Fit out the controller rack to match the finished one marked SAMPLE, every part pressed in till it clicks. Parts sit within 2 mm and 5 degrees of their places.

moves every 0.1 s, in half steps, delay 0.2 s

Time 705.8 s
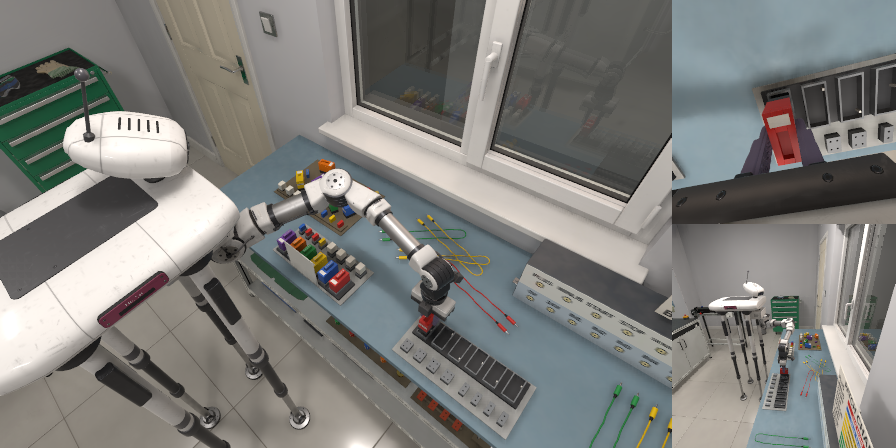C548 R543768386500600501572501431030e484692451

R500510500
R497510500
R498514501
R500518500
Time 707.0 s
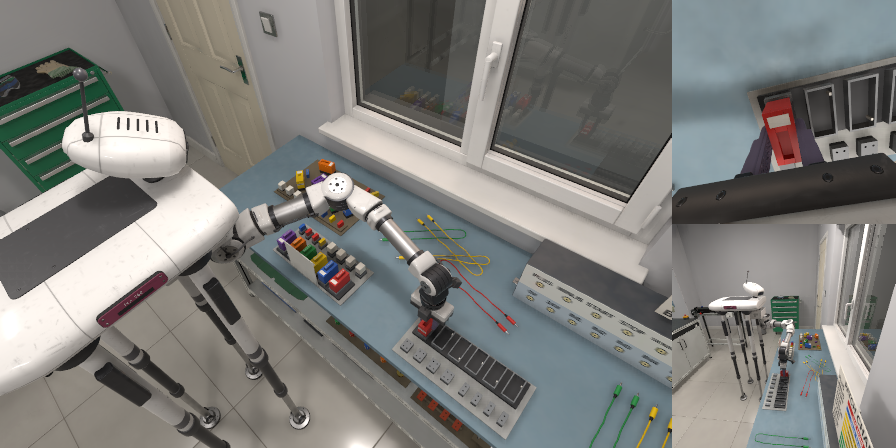C548 R543775386500600500572500431030e485696451

R498498501
hold
R500496500
hold
hold
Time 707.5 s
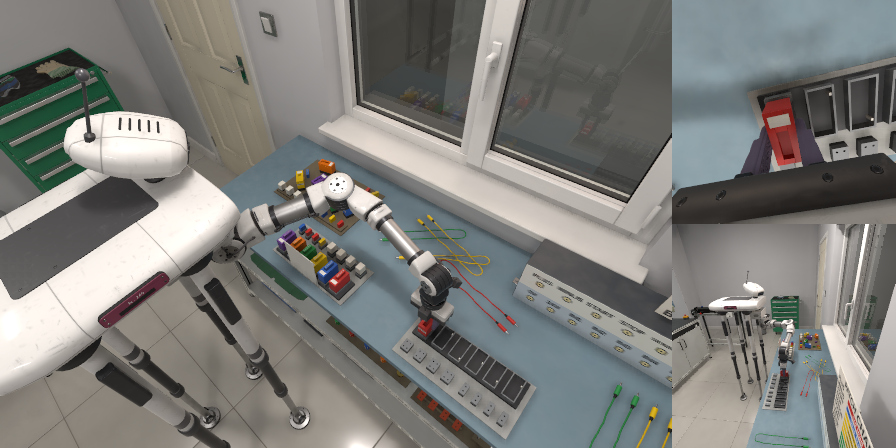C548 R543775386500600501572501431030e485695451

hold
R500498500500500500515
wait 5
R498498501
hold
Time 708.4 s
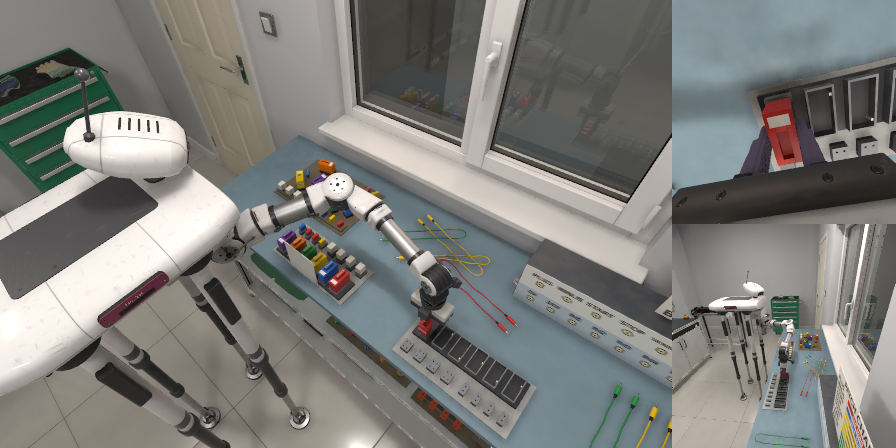C548 R543774386500600501572501431044e485695451

hold
hold
R500494500
R500486500
R500470500
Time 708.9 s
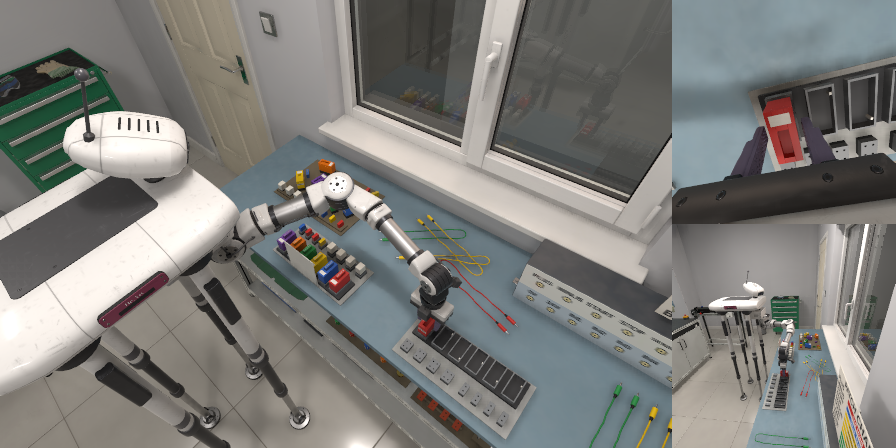C548 R543774386500600501572501431045e485695451

R498458501
R496456511
R489466524501502502500
R480480548500504500500
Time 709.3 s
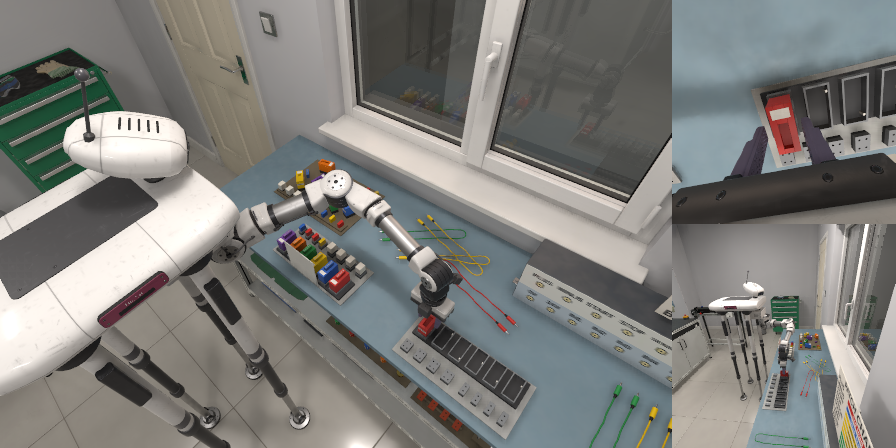C548 R543767386500600501572501431045e483691452

R470490571500506500500
R460496597500506500500
R453498610500506500500
R449500621500508500500
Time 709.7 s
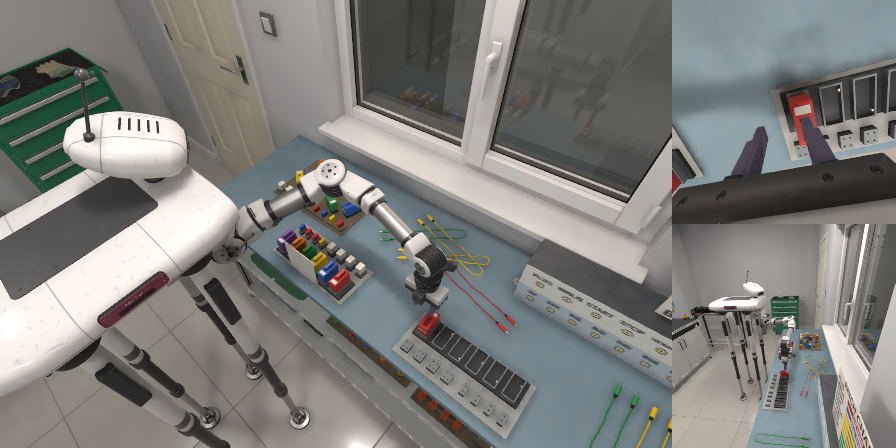C548 R538763398500600501570501429045e477687465

R448500626501510502500
R446502627501510502500
R446500627501508502500
R446500627498508501500
